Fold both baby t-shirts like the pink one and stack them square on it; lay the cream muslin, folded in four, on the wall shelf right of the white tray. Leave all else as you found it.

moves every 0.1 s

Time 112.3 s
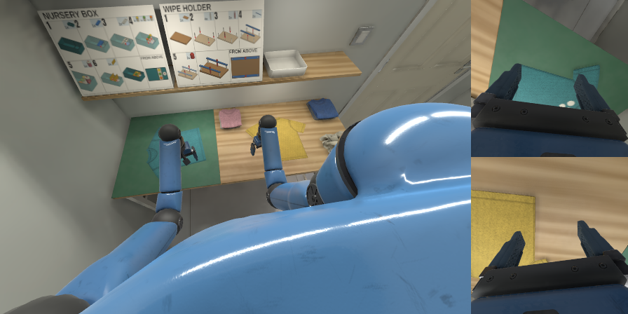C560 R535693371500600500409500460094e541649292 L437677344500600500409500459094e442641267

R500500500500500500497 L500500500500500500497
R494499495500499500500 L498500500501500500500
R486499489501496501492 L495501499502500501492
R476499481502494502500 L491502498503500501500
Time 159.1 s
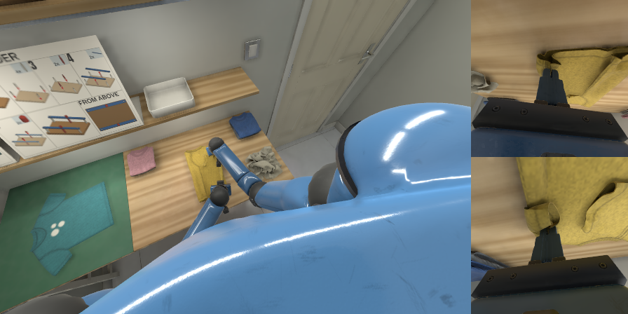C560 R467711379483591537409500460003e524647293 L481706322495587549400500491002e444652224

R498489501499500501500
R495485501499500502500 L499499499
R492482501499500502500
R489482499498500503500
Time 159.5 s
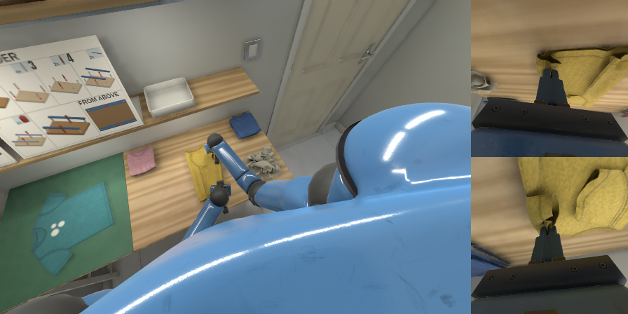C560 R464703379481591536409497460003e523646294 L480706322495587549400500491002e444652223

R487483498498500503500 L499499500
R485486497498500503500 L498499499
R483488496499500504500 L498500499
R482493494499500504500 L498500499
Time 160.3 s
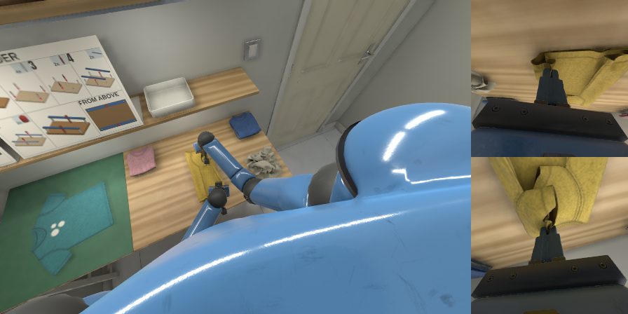C560 R448699374471590531410485459003e519644296 L478706321496586550400500491002e443652221

R483508492498500504500 L497502498501500500500
R484509493498500503500 L496502498501500500500
R484510493499500503500 L496503498501500500500
R485512493499500504500 L496504498501500500500
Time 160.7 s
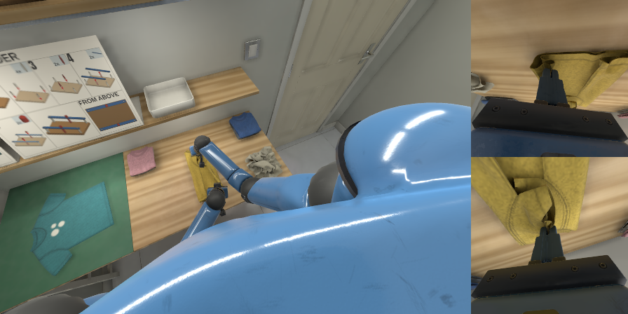C560 R441703371467590529411480460003e516643296 L477708320496585552400500491002e442652220

R487513493498500504500 L496505498501500500500
R490511495 L497504498
R493508497500500502500 L498502499
R497504499500500501500
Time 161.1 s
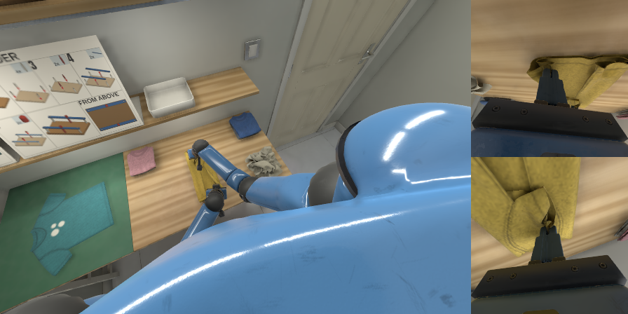C560 R437708369463589528411476460003e514643297 L475709320496585552400500491002e442652218

L500500500
hold
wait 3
R500500500500500500515 L500500500501500500514
hold
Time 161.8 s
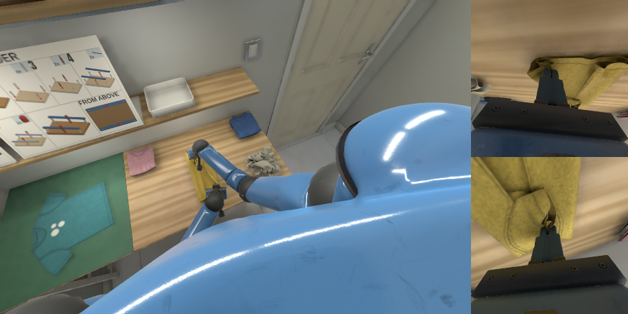C560 R437708369464589528411476460003e514642297 L475709320496585553400500491002e441652218

hold
hold
hold
hold
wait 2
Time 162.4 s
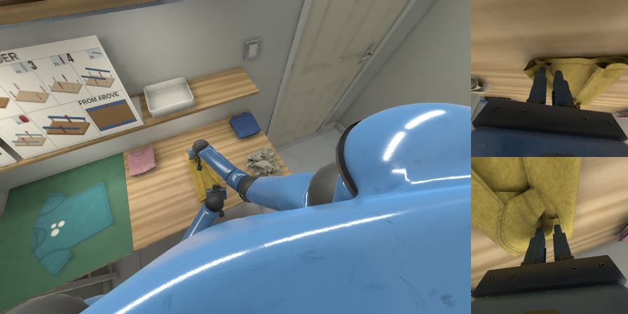C560 R437708369463589528411476460018e514642297 L475709320496585553400500491016e441652218

R495498497 L499496499499500500500
R489496495 L499491499
R483496492 L499488499
R481496491 L499486499500500500494
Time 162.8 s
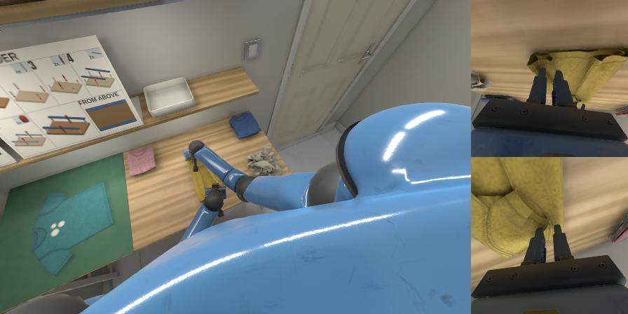C560 R431707367464589528411476460018e512642297 L475705319496585552400500491016e441652218

R487489492 L500485500
R496481494 L501485501500500500493
R502481495500500499500 L503490501
R505484496501500498500 L504496501499500500500
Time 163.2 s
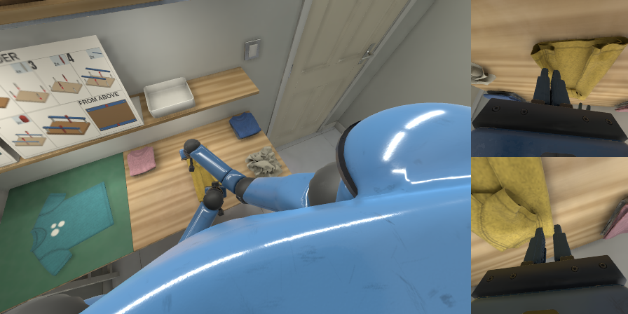C560 R430700364464589528411477460018e511642296 L476700320496585552400500491008e441652218

R509487497502500497500 L504499502
R514489499502500496500 L504499503
R518490501501500496500 L504499502
R521491502501500496500 L505499502499500501503
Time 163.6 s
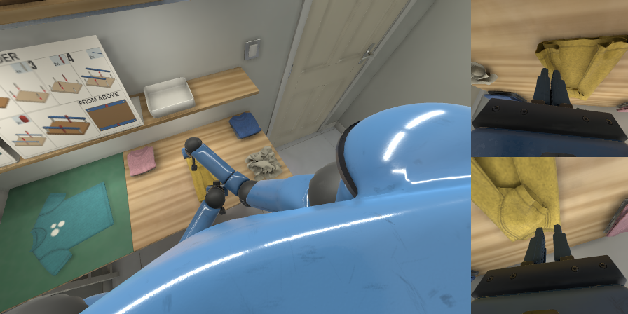C560 R437695364469590531410483460018e514644293 L477700321496586551400500491008e442652220

R524492502502500496500 L506500503499500501503
R526492503502500496500 L506500503500500500503
R528493504502500496500 L506499503500500500503
R529494504502500496500 L506499503499500500495
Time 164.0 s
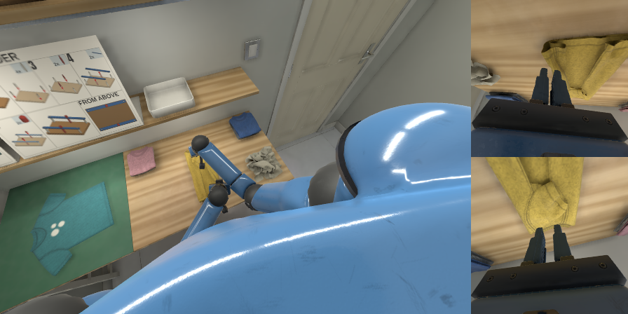C560 R448691365475591533409490459018e519646291 L480700322495586551400499491011e443652222

R530495504502500496500 L505500503
R529495503501500496500 L506500503500500500490
R528495502501501496500 L506499503500500500500
R528496501502500496503 L505499502
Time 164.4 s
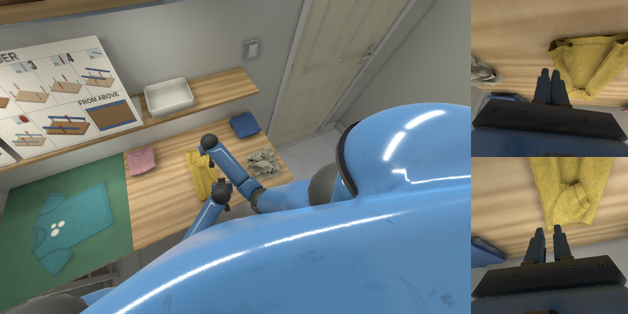C560 R461689366480591535409496459018e525648287 L482699323495586550400499491000e445652225

R526497501502500497500 L505500502499500500500
R524498499501499497504 L505500502
R523498497500497498500 L505501502
R523499496500497499500 L505501502
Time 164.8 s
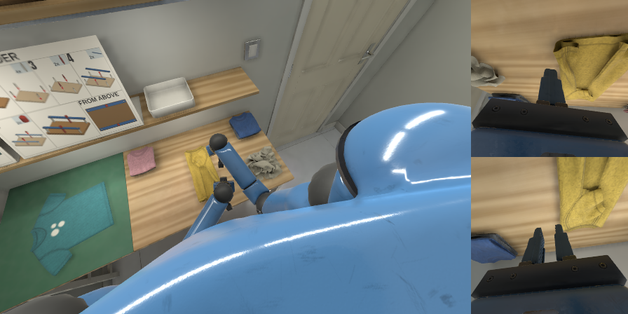C560 R472688366482592536410499457022e530650283 L485700324495587549400499491000e446652227

R523499495500496499500 L505501502
R523498494499496499504 L505503502
R524499493499496500500 L505504502
R524499492499496500500 L505504502
